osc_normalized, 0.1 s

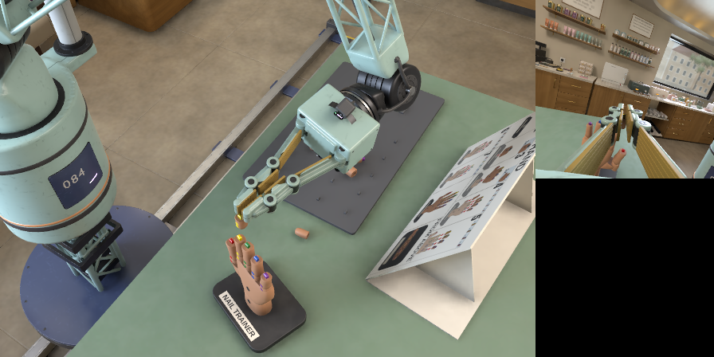R 630 -4 249, -23 -97 -11, -96 21 17, 7. Base. Camera 972 -414 968, -37 51 -78, 84 55 -5

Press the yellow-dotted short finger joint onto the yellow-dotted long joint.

[0.005, -0.015, -0.018, -0.065, -0.045, -0.073, 1.00, 0.000, 0.000, 0.000]
